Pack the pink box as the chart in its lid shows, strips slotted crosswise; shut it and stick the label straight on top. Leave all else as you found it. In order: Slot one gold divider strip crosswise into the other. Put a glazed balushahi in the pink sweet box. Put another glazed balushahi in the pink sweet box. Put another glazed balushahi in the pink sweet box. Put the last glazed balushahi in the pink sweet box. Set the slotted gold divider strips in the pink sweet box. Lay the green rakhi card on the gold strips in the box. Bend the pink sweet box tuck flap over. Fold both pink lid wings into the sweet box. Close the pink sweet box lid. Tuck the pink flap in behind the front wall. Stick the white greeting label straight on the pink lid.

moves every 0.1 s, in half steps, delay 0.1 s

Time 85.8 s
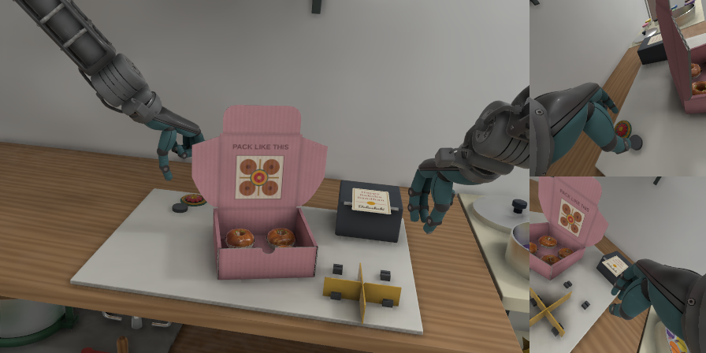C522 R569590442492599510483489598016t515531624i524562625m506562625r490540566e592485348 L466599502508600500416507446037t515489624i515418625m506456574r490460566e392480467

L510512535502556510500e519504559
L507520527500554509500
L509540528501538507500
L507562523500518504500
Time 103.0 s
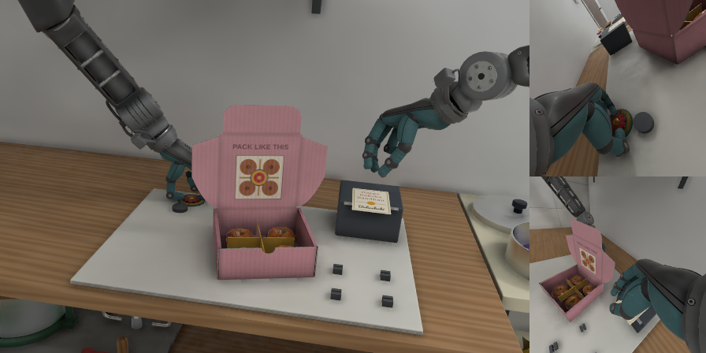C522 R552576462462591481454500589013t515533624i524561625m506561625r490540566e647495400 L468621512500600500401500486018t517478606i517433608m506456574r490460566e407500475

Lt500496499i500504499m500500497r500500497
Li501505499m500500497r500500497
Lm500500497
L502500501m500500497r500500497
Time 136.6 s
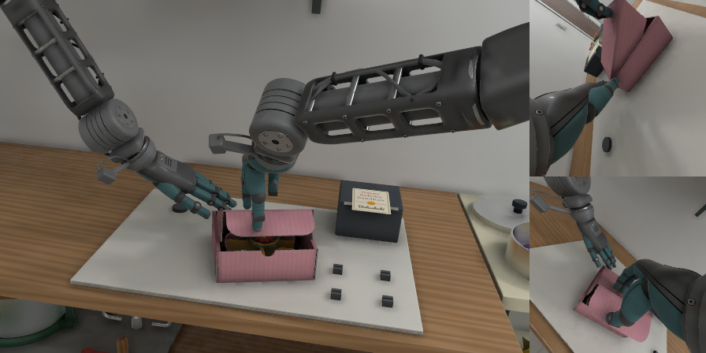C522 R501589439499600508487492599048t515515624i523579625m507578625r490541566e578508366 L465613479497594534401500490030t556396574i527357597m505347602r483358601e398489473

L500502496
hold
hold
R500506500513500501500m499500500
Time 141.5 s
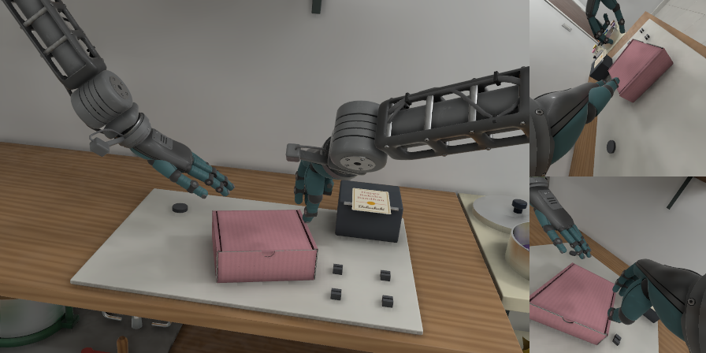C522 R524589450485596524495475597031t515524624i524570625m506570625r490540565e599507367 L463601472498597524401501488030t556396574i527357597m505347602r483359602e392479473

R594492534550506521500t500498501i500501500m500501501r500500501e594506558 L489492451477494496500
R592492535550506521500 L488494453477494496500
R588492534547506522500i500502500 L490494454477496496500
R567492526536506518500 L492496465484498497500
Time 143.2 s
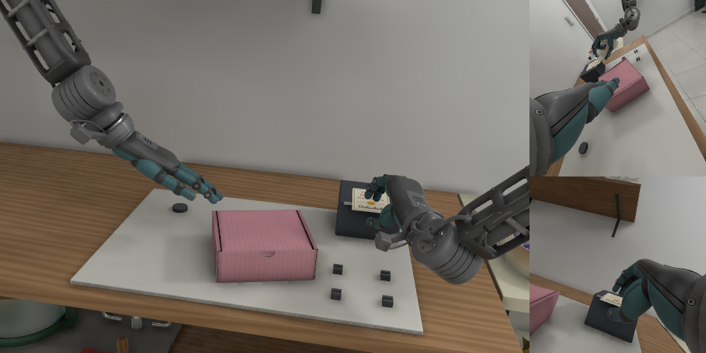C522 R554599467471561574511426566032t515523624i524570625m506570625r490540566e614517391 L460599456500600500402500482030t556396574i527357597m505347602r483358601e391476472

R507502532
R504500526500500500500
Lr500501500
Lr499497496
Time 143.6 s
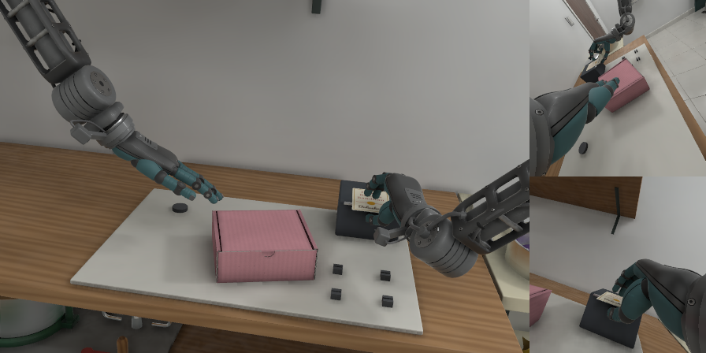C522 R555599474471561574511426566032t515523624i524570625m506570625r490540566e614519394 L460599456500600500402500482030t556396574i527357597m505347602r483358601e391476472

hold
Rt500502500i500499500m500498500
R500498500t500505500i500495500m500495500
R500496500t500505500m500495500 Lr500497496
R500494500t500505500i500495500m500495500
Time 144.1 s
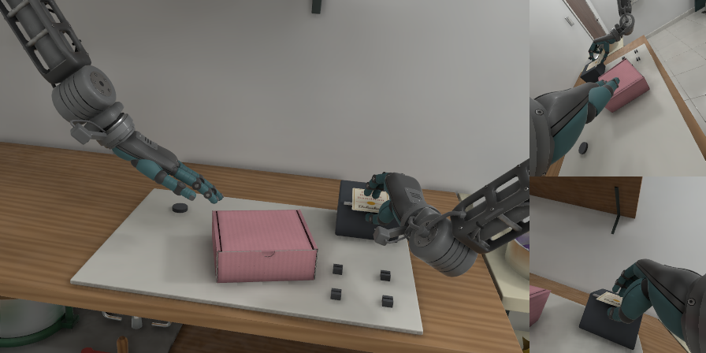C522 R555599474471561574511426566029t515525624i524569625m506568625r490540566e614519395 L460599456500600500402500482030t556396574i527357597m505347602r482358601e391476472

R501496498t500504500i500495500m500495500
R501496498t500504500i500495500m500495500
R500498496t500504500i500495500m500494500
R500498496t499504500i500495500m500494500
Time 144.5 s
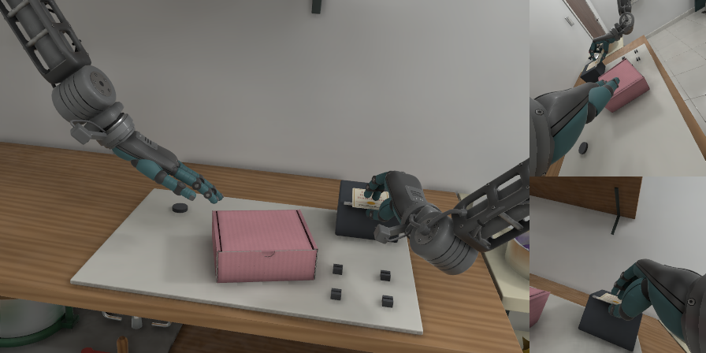C522 R555598474471561574511426566016t516531624i524562625m506562626r490540566e615518394 L460599456500600500402500482030t556396574i527357597m505347602r483358601e391476472

R500498496t499504500i500495500m500494500
R499498497t500505500i500495500m500494500
R499500497t500505500i500495500m500494500
R500500496t500505500i500495500
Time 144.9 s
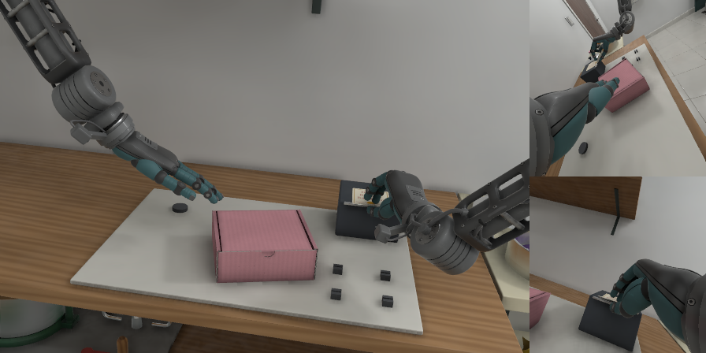C522 R555598473471561574511426566005t515536624i524557625m506554626r490540566e615518394 L460599456500600500402500482030t556396574i527357597m505347602r483358601e391476472

R498500495t500505500i500495500m500499499
Rt500504499i500499499m500497498
R499500497t501505498i499498499m499494497r500500499
Rt502509496i498497498m499491496r500500497
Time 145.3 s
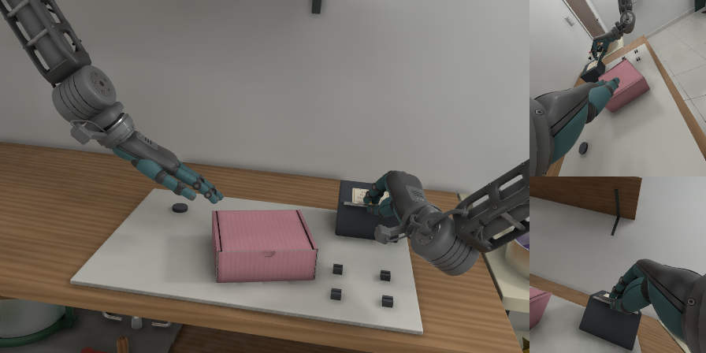C522 R555598472471561574511426566000t514539625i524552626m507554626r490540566e615518393 L460599456500600500402500482030t556396574i527357597m505347602r483358601e391476472

Rt502511496i498495498m499490496
Rr500500497
Rr500500497
hold
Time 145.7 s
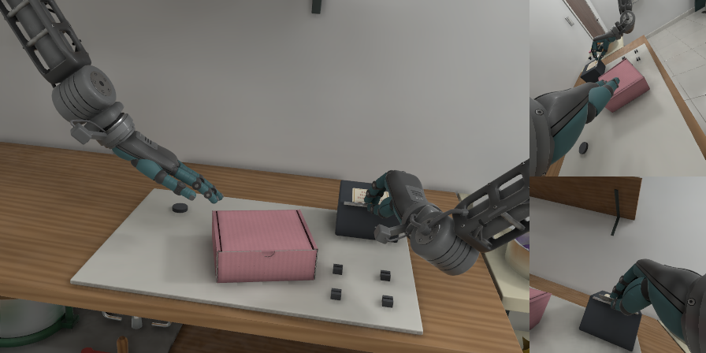C522 R555598473471561574511426566000t515540624i523551625m507553626r490540563e615518393 L460599456500600500402500482030t556396574i527357597m505347602r483358601e391476472

R501486498i500497499r500500497e505492489
R500466500r500501497e518484480
R499446497e530476474
R500434496i499496498m499494496r500501497e535470472 L500500500
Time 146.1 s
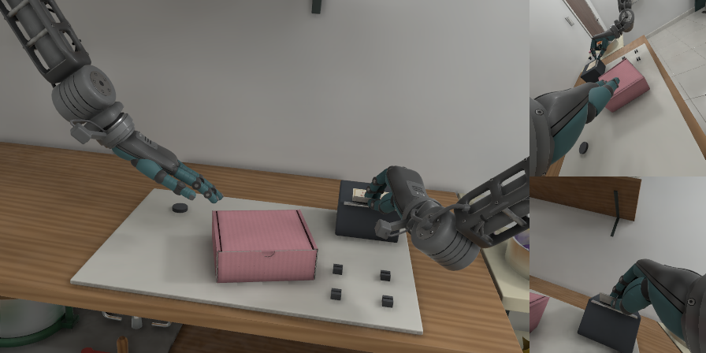C522 R555595473471561574511426566000t515540624i524552625m507551626r490541559e617516391 L460599456500600500402500482030t556396574i527357597m505347602r483358601e391476472

R487428485501498498500e529468469
R465430466501494498500e519470467
R435452455500490500500t500509497r500501499e499486473
R413482456502484501500e476508489
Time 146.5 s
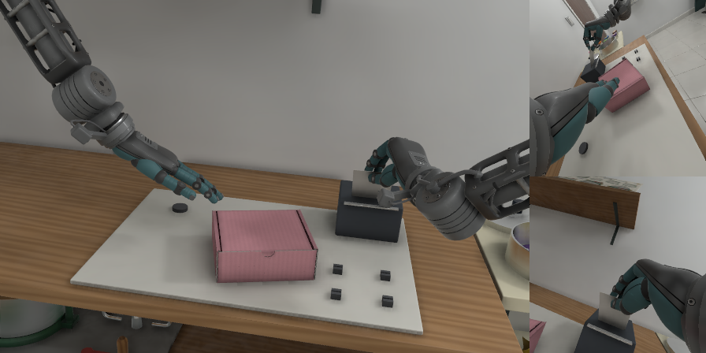C522 R552581469470562573509426567000t515540624i524552625m506551625r490542557e623510385 L460599456501600500402500482030t556396574i527357597m505347602r483358601e391475472

R397506462502482501500
R394514463500482500500
R394514463500482500500
R396514463500480500500
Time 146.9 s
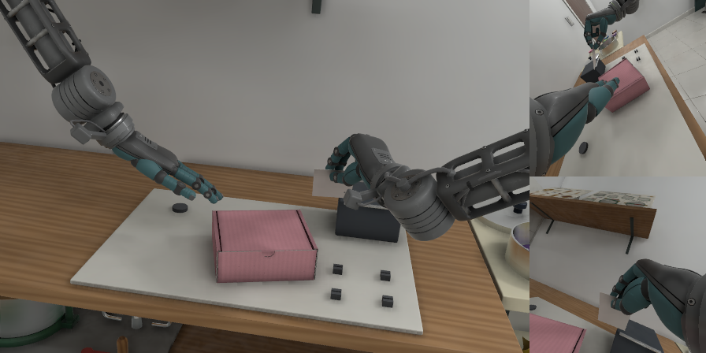C522 R532580460462561569502426567000t515540624i524552625m506551625r490543556e615513384 L460599456500600500402500482030t556396574i527357597m505347602r483358601e391475472

R399514465499480502500
R403514467497482501500e447520506
R425510472498486499500
R456506485500492500500
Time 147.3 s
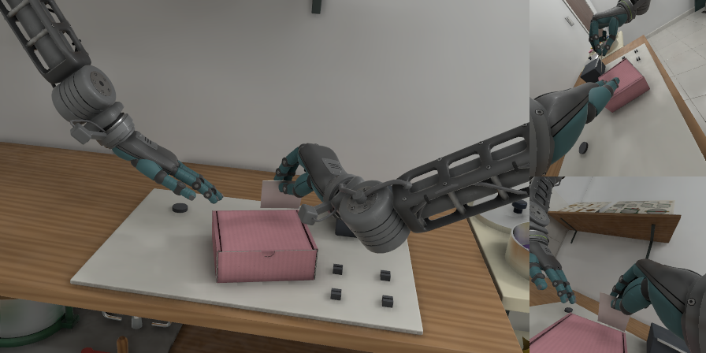C522 R511582453453561564493426567000t515540624i524552625m506551625r490543556e605518386 L460599456500600500402500482030t556396574i527357597m505347602r483358601e391475472

R487504494
hold
hold
hold
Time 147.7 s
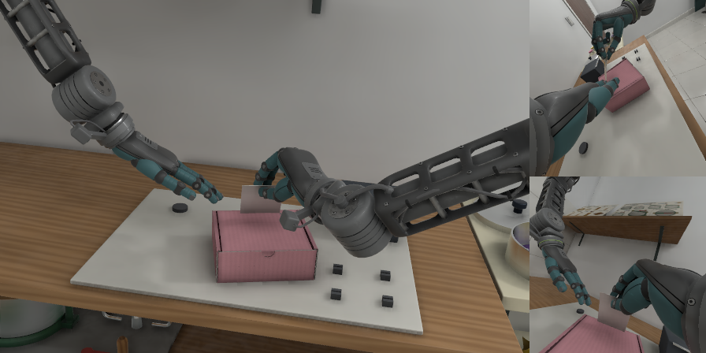C522 R505583451451561562491426566000t515540624i524552625m506551625r490543556e601520387 L460599456500600500402500482030t556396574i527357597m505347602r483358601e391475472

R501500503500498500500
R500504513500492500500
R500510524500484500500
R501518516
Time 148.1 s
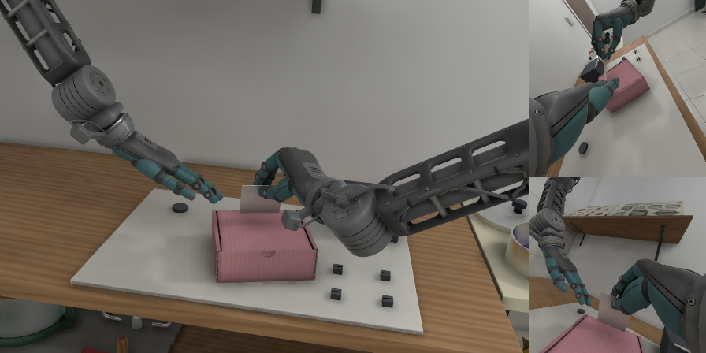C522 R505584452450561561490426566000t515540624i524552625m506551625r490543556e602520388 L460599456500600500402500482030t556396574i527357597m505347602r483358601e391475472

R503524499 L503502499
R501528483 L511510494504500495500
R502528481e496508518 L525518494507500490500
R504528482 L534522493508500488500
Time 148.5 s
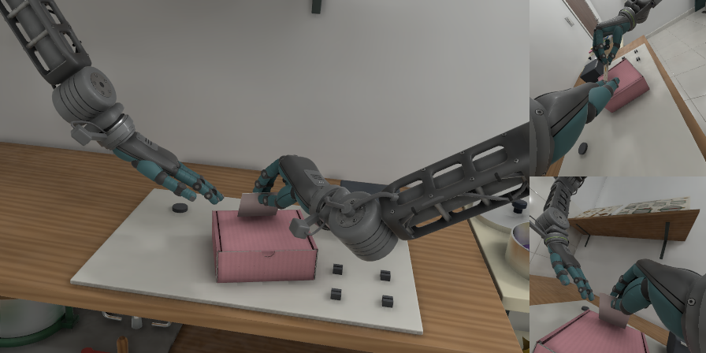C522 R505588452446561558486426565000t515540624i524552625m506551625r490543556e603521392 L460600456501600501402502482030t556396574i527357597m505347602r483358601e391477472

R504528482t499510497m500495498r500501500 L534522493508500488500e518538499
R501528483 L535522496507500490500e520538500
R500530485 L536522499506500492500e520536500
R503532488 L537520501506500492500
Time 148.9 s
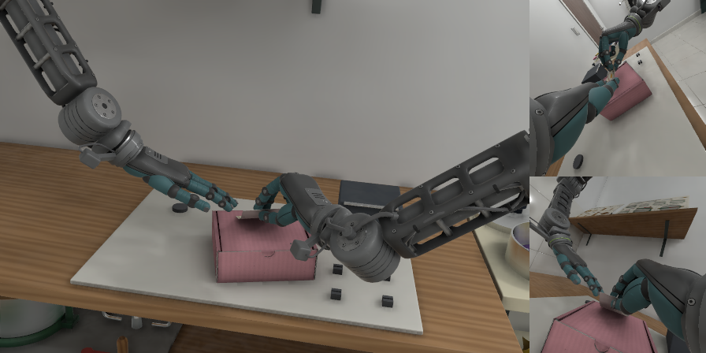C522 R505594449446561558486426565000t515541624i524552625m507551626r490543556e601523395 L468605455510599506402511483030t556396574i527357597m505347602r483358601e395484471

R502530490 L534518502506500492500
R501518494t499509496m499493496 L536518503506500492500r500501500
L535520505503500493500r500497496
L531520503503502493500
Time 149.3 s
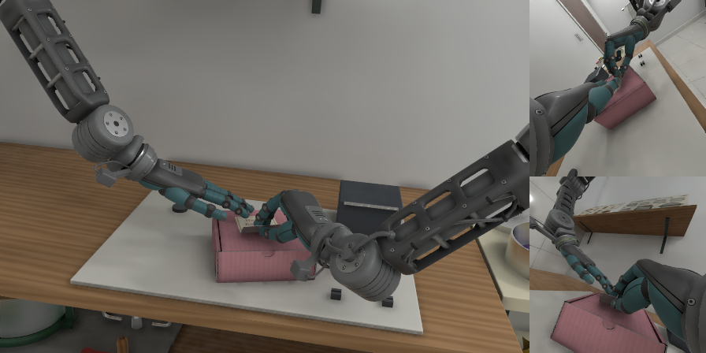C522 R506599447446561558486425565000t515541624i524552625m507552626r490544556e597524396 L475609456515598510403517483030t556396574i527357597m505347602r483359602e399491471

L523522502
L513522501503500499500
L504522500
L500522500
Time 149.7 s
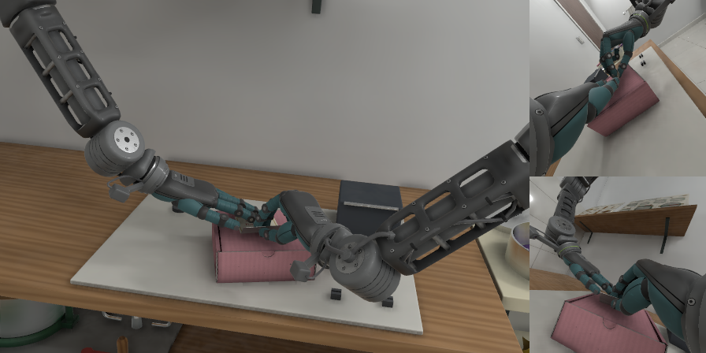C522 R506599447446561558486426565000t514540624i523552625m507551626r490544556e597524396 L480613456519598512403520484030t556396574i527357597m505347602r483358601e402497470

L500522500500500500500i500501501
L500518500i500501502m500502502r499498497
Li500501502r499499497
Lm500504504
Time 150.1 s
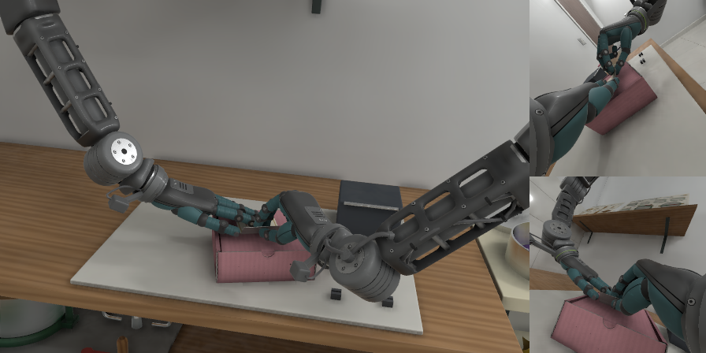C522 R506600447447561558486426565000t514540624i523552625m507551625r490544556e597524396 L481616456521597513404523484032t556396574i527354594m504344599r483356598e404499470

Li500503504m500503504r500499497
Rt501507498i499498499m499496498 Li500504505r500499497
R500498500t500503499i500499500m500499499 L498514499i500505506r500499497
Rt500499500i500501500m500501500 L498518499m500505506r500499497
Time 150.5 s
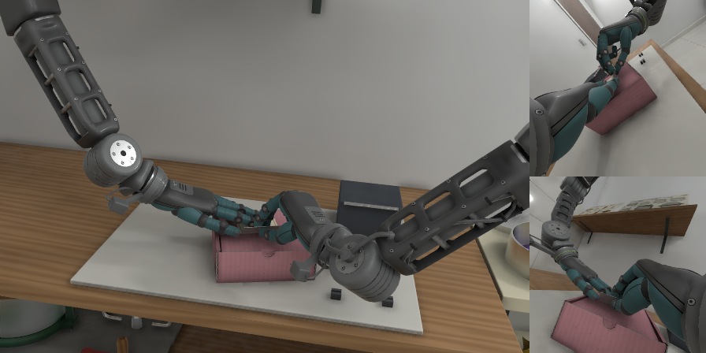C522 R506600447446561558486426565000t514540624i523552625m507551626r490544556e597524396 L481616456522597513404524484032t556396574i526354594m504344599r482355598e405499470

R499496502t500497500i500503500m500503500 L498520499i501506507r500500497
R500494504t500495500i500505500m500505500 L499520502m501506507r501499496
R500494504t502492500i500507500m500509500r500498504 Li502507508m501507508
R503496503t502492500r500497506 L497516501i502508509m501508509r501500498
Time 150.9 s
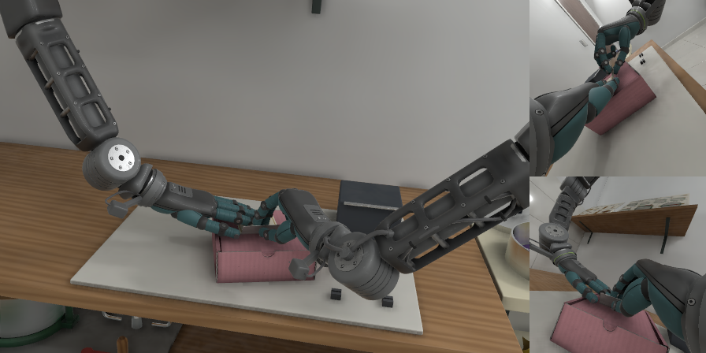C522 R505599447446561558486426565002t513537624i523554625m507554625r490544556e597524396 L481617456524596513405526484033t556396574i526353592m503343598r482354595e406500470

R503498499496498498500t503493501i500504501r500497507 Li502509510m501509510r500499500
R502498495492498498500r500499505 Lm502509510
R502498490488500497500r500500504 Li502509510m502509511
R502498486486500498500t503500500 Li502510511m502510511r500502504
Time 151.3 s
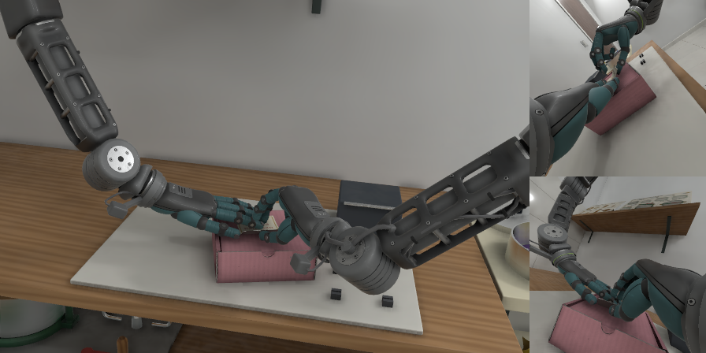C522 R505598448446563556485427567018t514528625i523560626m507561625r490540563e599524396 L481617456524596513405526484033t556396574i526354593m504344598r482353593e406501471

R504498482486500498500t503502500r500500502 Lm501511512
R505498480484500497500 Li502511512m501510511r500502503
R501496478484500497500t504503500 Li500511512m499511512
R501494478483500499500t505502499 Li500512512m499512512
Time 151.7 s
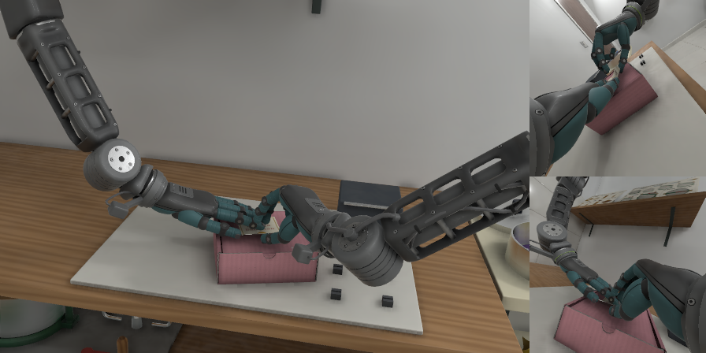C522 R506599446448569550484434574017t513529625i523561626m507561625r490540566e601522393 L482617456525596513405527485032t556396574i528354594m506344599r483354596e406501471

R502494472483500499500 Li499513513m498512513r500501501
R503492470485500500500 Li498513513m497513513r500501501
R502488472487500499500t506500500
R502486472487498499500t505500500 Li496512513m495513513
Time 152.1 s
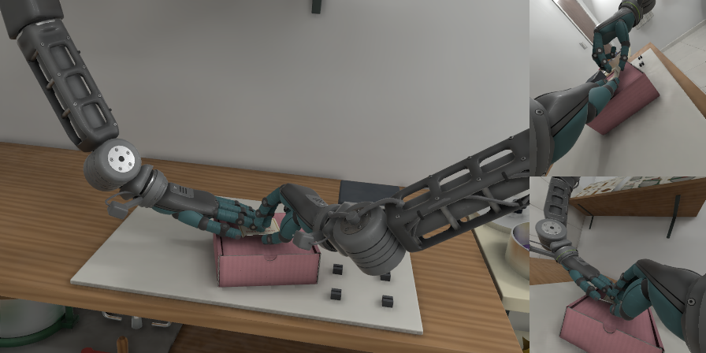C522 R506598443449574543484442580015t513531624i523561626m507561625r490540566e604520389 L482617455525596513405527486031t556396574i531355595m508345600r483355597e406501471

R504492491t498502501 Li496513513
R502498501t497502500 Li496513513m496513513
Li495514514m496514513
Lm495514514
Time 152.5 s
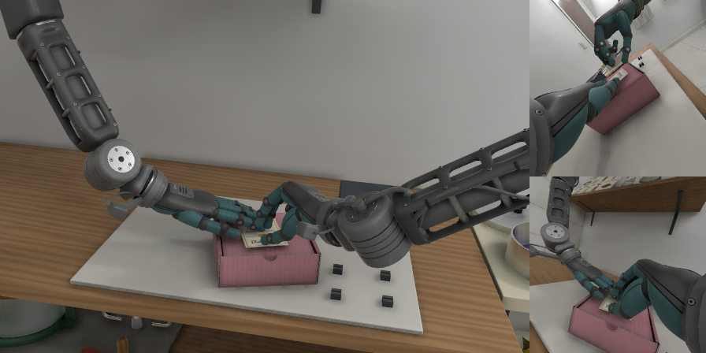C522 R507596439449577538483447583014t516532625i523561626m507561625r490540566e606518386 L482617455525596513405527486031t556396574i529355595m506345600r482355597e406501471

Rt499500500
hold
Li496514514m496514513
R500500504
hold
Li496513513m497514513
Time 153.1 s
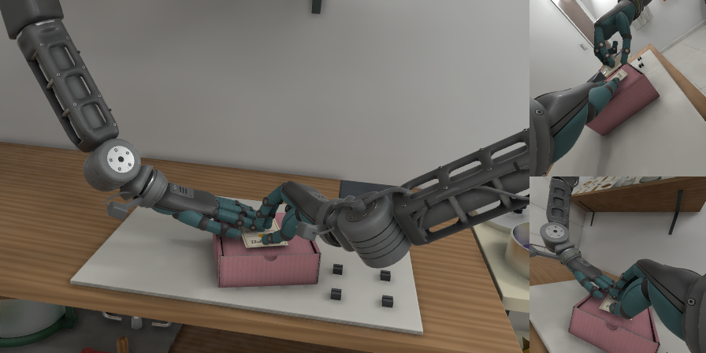C522 R506596439449577538483447583013t515533624i523561626m507561625r490540566e606518386 L482617454526596513405527486030t556396574i527356596m504346601r482355597e406501471

Li496513512
hold
R501482503t500488500i500512500m500512500 L487510514
R502450501t500477500i500523500m500523500 L487490514i496514513m497514513
R515434505495502498500t500473500i500526500m500526500e532466455 L489478506
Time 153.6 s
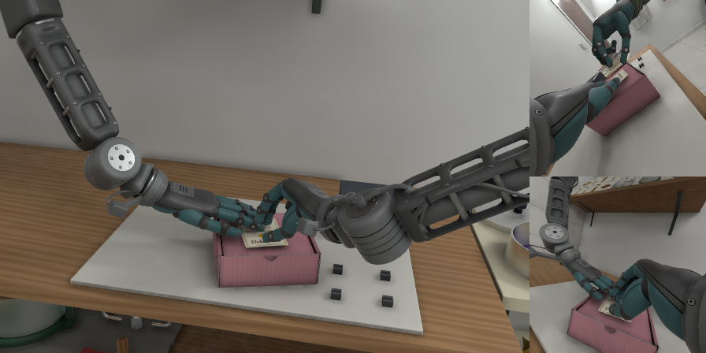C522 R507594440449577538483447583024t515527625i523566626m507567626r490540566e606518386 L482616455525596513405527486028t556396574i526358599m504348604r482355597e406500471

R537440510484504497500 L492480488i498511509m497511510
R561454517474506495500i500509499 L500488467i500508506m499508507
R574466521470506493500t500497500 L505498452i501505503
R574474521470506493500 L506506448i502502501m501503502
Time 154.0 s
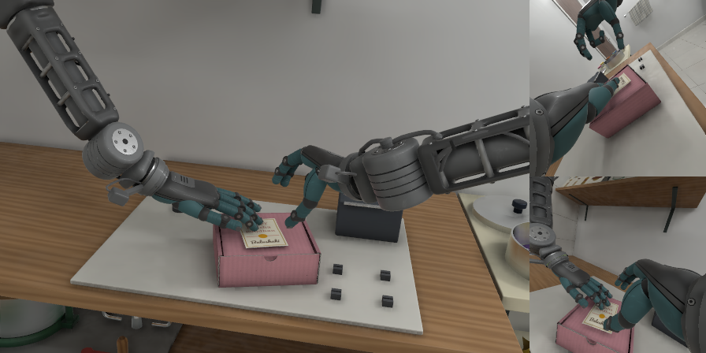C522 R516583442452583529484459590069t515504624i524589625m507589626r490540566e614509376 L482611452521597513404522484017t556396574i522370609m500359614r482355597e402497469

R569478518472506494500 L505514456i503499499m502500500e513516486
R565478521476506495500e538468493 L503518469i504497498m502499499
R567478522474506495500e571480532 L501522478i504497498m503499499
R571480522473504492500 L500524487i504497498m504499500
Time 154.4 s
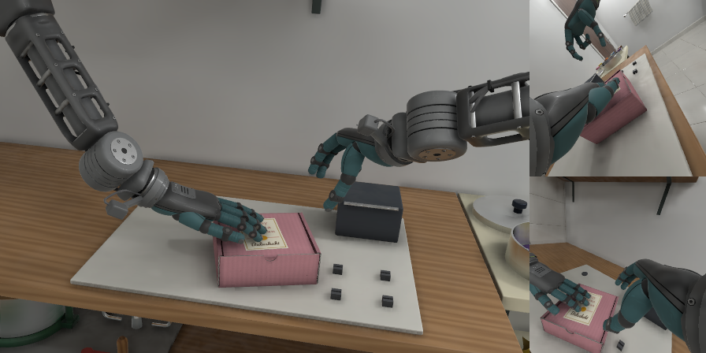C522 R530578446456589514487478597070t515504625i524590625m507589626r490540566e619500369 L483613445521597513404523483021t556396574i524365605m499354610r482355597e404500466

R548486511478502495500 L500522491i504497497m504499500
L501520494m505498499
R502502496 Li504498498m506500500
L497510497m506500500
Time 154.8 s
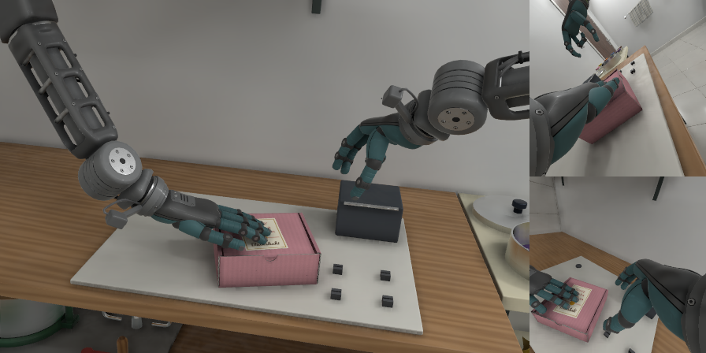C522 R538576447459591504487490599070t515504625i524590625m507589626r490540566e632497377 L483616444522597513404524483029t556396574i526358598m500347603r482355597e406502465

L500496496m507500500
L498480495i502500501m507502502
R500500500 L482468492497498512500
L466460489498492514500i499499499m499501500
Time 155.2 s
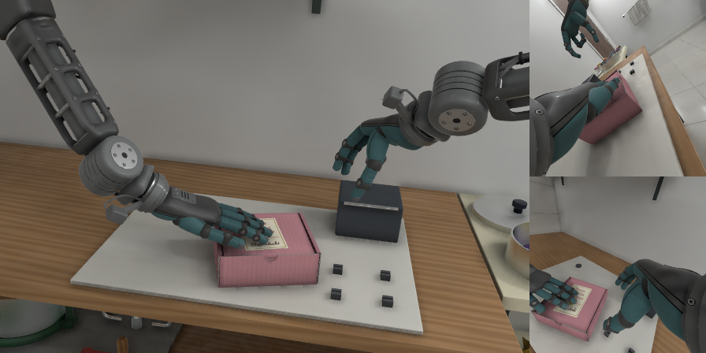C522 R538576447459591504487490599070t515504625i524590625m507589626r490540566e632498377 L483613443519597512404521484029t556396574i529357597m508347603r482355597e404501465

L447456487497492512500i498500500m496499499
L431456486499496506500
L421458490i499500500
L417458489
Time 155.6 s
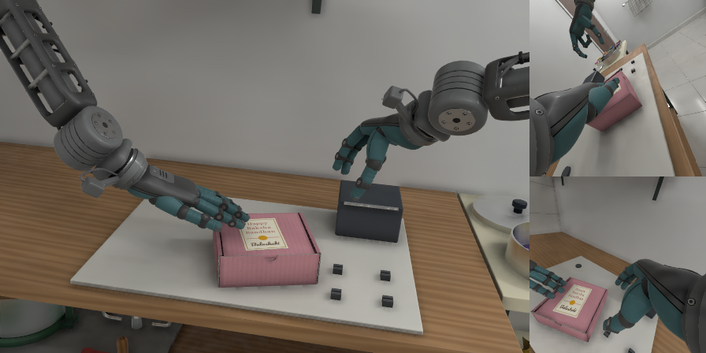C522 R538576447459591504487490599070t515504625i524590625m507589626r490540566e632497377 L471604440512599512403514480029t556396574i527358599m505346602r482355597e397491464

L416458490
L419460489i499500499
L446472493
Li499500500
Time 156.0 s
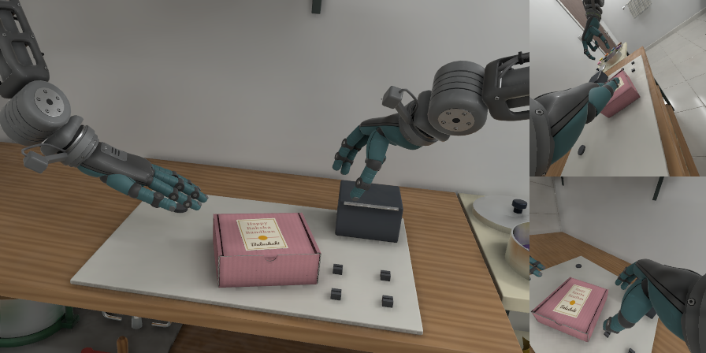C522 R538576447459591504487490599070t515504625i524590625m507589626r490540566e632497377 L454596439512599512403514480028t556396574i526360601m505346602r482355598e391478466

L500500500i501496495
hold
hold
Li500501500
hold
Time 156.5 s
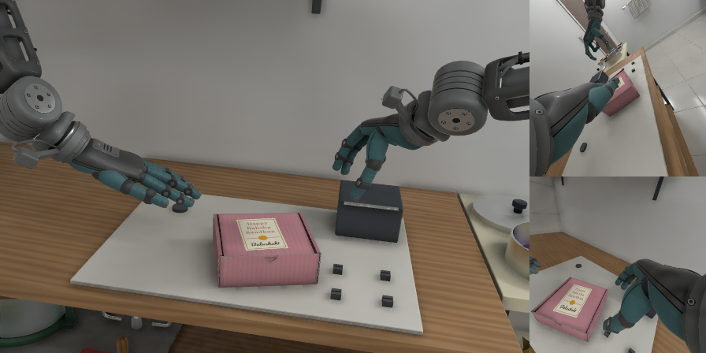C522 R538576447459591504487490599070t515504625i524590625m507589626r490540566e632497377 L453595438512599512403514479029t556396574i527359600m505346602r482355598e390476467

R499500497 Li500497496
hold
hold
hold
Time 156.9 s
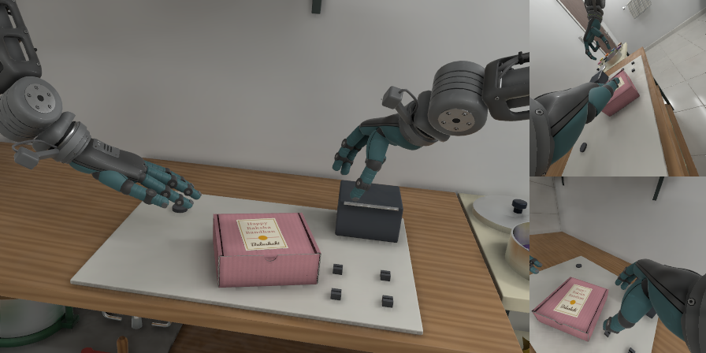C522 R538576447459591504487490599070t515504625i524590625m507589626r490540566e632497376 L453595438512599512403514479028t556396574i526360602m505346602r482355598e390476467

L527514519499502497500
L556528537501504494500
L573536551502506492500
L571534548502506492500e525546513
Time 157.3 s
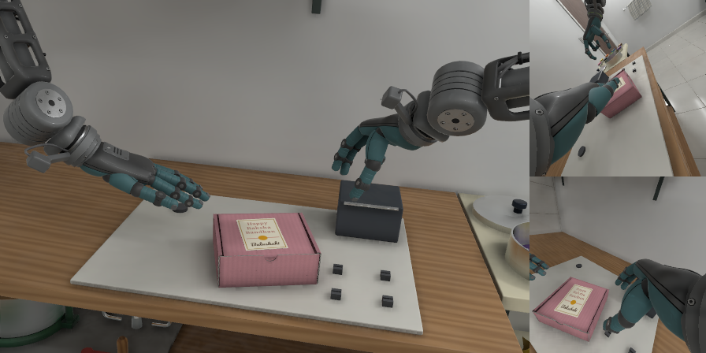C522 R538576447459591504487490599070t515504625i524590625m507589626r490540566e631497376 L458598442514598511403516481028t556396574i526360601m505346602r482355598e391480467

L567538546501504494500e528548515
L566542543500502496500
L556546537
L541546530
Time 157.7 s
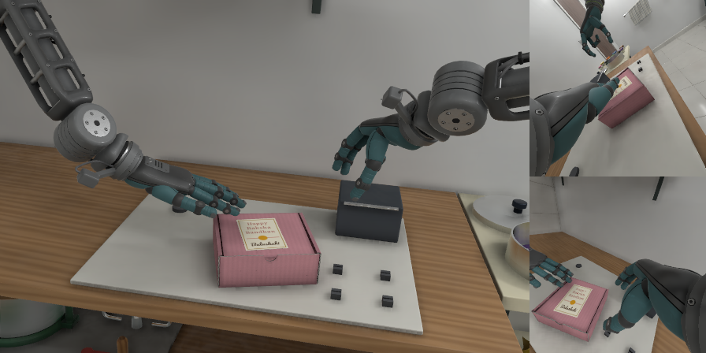C522 R538576447459591504487490599070t515504625i524590625m507589626r490540566e632497376 L473606451519597511404521484028t556396574i526359601m505346602r482355598e397489469

L521538516
L508530506
L500526500
L500524500i500498498
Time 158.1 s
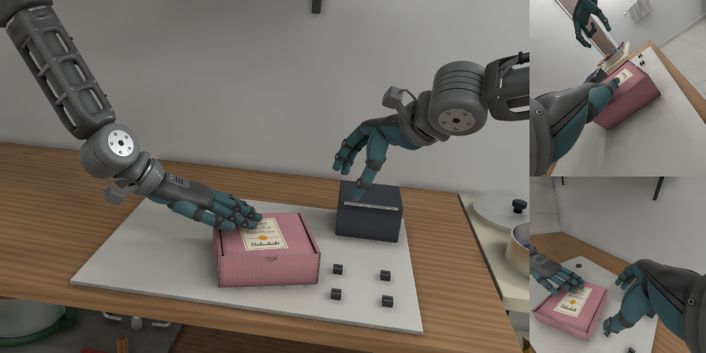C522 R538576447459591504487490599070t515504625i524590625m507589626r490540566e632497376 L479614455519597511404521484029t556396574i526359600m505346602r482355598e402497469

R502500501 L500518500i501499498
Lm500503504
L500510500i502500500m500504505
L500506500i502501500
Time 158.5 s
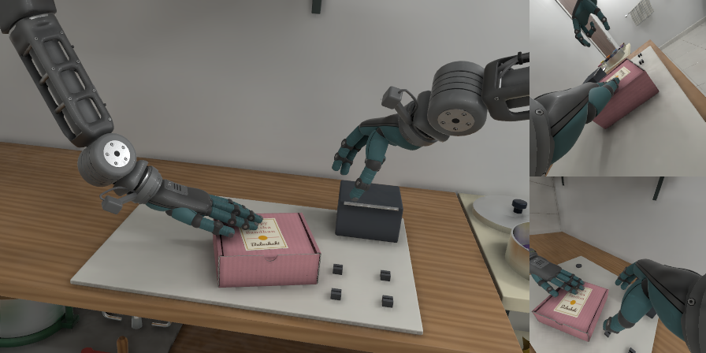C522 R538576447459591504487490599070t515504625i524590625m507589626r490540566e632497376 L479616455522597512404524484032t556396574i526355595m504343598r482355597e404499469

L500494500
L498478499i502502501m500505506
L493460497i501501500m500505506
L481446494i500498497m500503503
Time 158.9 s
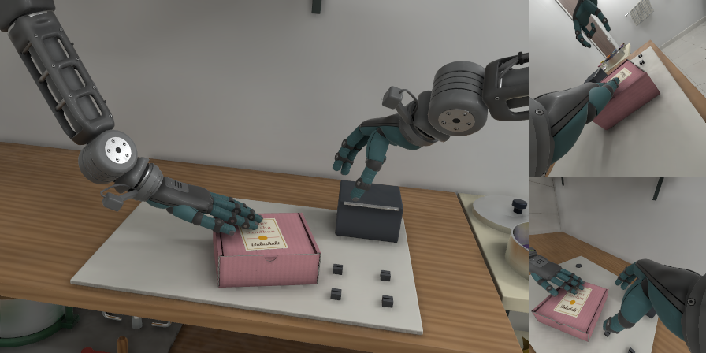C522 R538576447459591504487490599070t515504625i524590625m507589626r490540566e632497376 L479614455521597512404523484029t556396574i527357598m504346602r482355597e402497469

L461442484m500499499
L443444476m500498497
L429450468
L421454466
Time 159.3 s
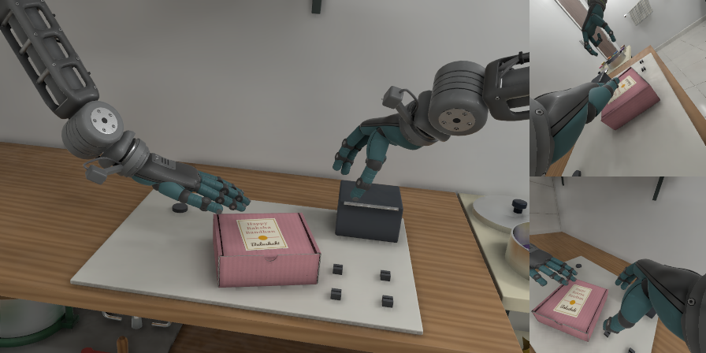C522 R538576447459591504487490599070t515504625i524590625m507589626r490540566e632497376 L472603452519597511404521484028t556396574i527358599m504348603r482355597e395486469

L419456465i500497496
L424460465
L451476478
L482492492
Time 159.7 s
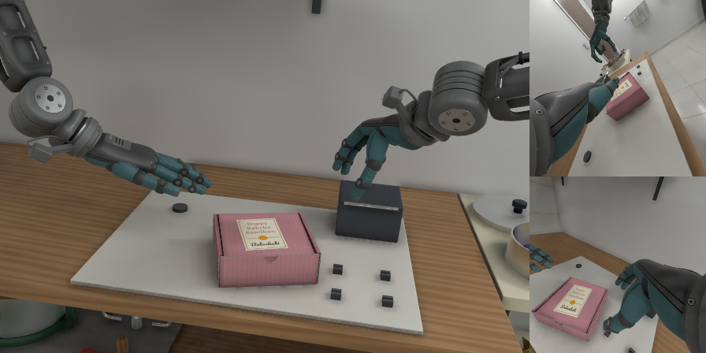C522 R538576447459591504487490599070t515504625i524590625m507589626r490540566e632497376 L455594445519597511404521484029t556396574i527358599m504347602r482355597e390474469

hold
L500500500i500498498
Li500498497
hold
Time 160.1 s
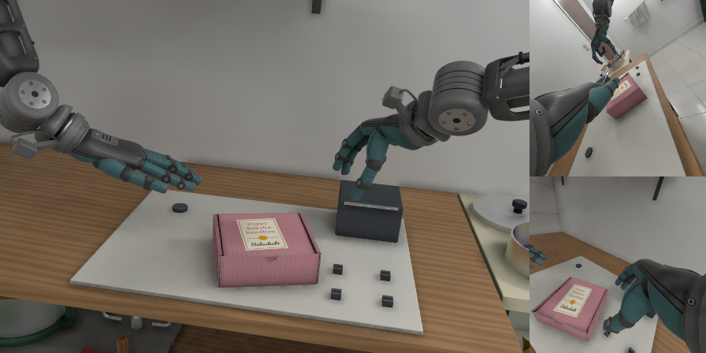C522 R538576447459591504487490599070t515504625i524590625m507589626r490540566e632497376 L453593444519597511404521484029t556396574i527357598m504347602r482355597e389473469

Li500499498
Li500501500
Li500501501
hold
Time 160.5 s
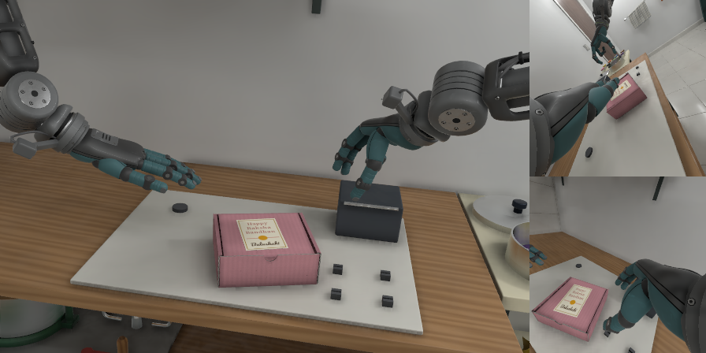C522 R538576447459591504487490599070t515504625i524590625m507589626r490540566e632497376 L453593444519597511404521484030t556396574i527356596m504347602r482355597e389473469

hold
hold
hold
hold
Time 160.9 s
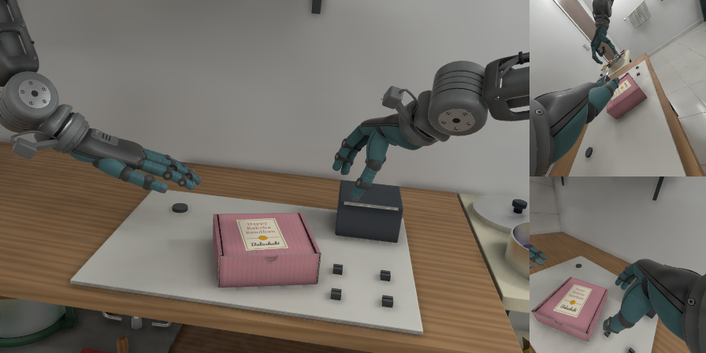C522 R538576447459591504487490599070t515504625i524590625m507589626r490540566e632497376 L453593444519597511404521484029t556396574i527357597m504347602r482355597e389473469

hold
hold
hold
hold
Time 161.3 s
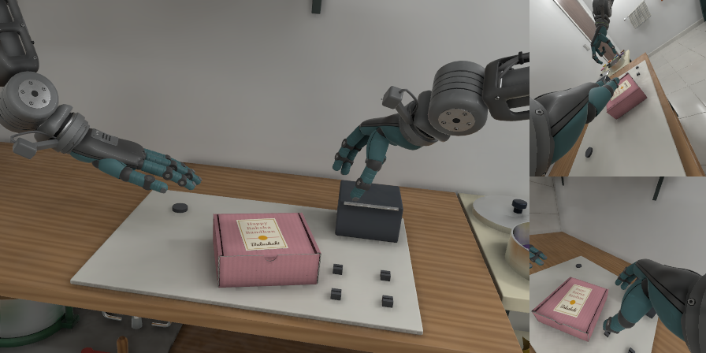C522 R538576447459591504487490599070t515504625i524590625m507589626r490540566e632497376 L453593444519597511404521484029t556396574i527357597m504347602r482355597e389473469

done
